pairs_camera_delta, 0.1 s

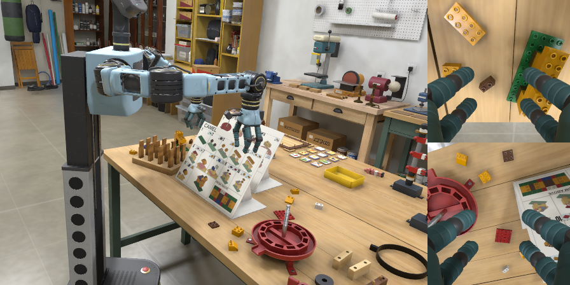R 111 12 1217, -7 94 33, -38 -33 86, 44, tips 19 -30 131, 19 31 131, -19 30 131, -19 -31 131. L -113 -99 2064, -8 94 32, -79 14 -60, 47, tips 19 31 131, 19 -32 131, -19 -32 131, -19 31 131. Base. Camera 1501, 7 -94 -33

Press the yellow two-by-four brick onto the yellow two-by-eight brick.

R: position x=+0 y=+1 z=-1 rotation rx=+0.1 ry=+0.0 rz=+0.0 grip=+1 thumb thumb_x=+0 thumb_y=+0 thumb_z=+0 index index_x=+0 index_y=+0 index_z=+0 middle middle_x=+0 middle_y=+1 middle_z=+0 ring ring_x=+0 ring_y=+0 ring_z=+0 | L: position x=+0 y=+0 z=-1 rotation rx=+0.1 ry=+0.0 rz=-0.1 grip=-1 thumb thumb_x=+0 thumb_y=+0 thumb_z=+0 index index_x=+0 index_y=+0 index_z=+0 middle middle_x=+0 middle_y=+0 middle_z=+0 ring ring_x=+0 ring_y=+0 ring_z=+0 | base forward=+10 left=+15 turn_left=-4.4
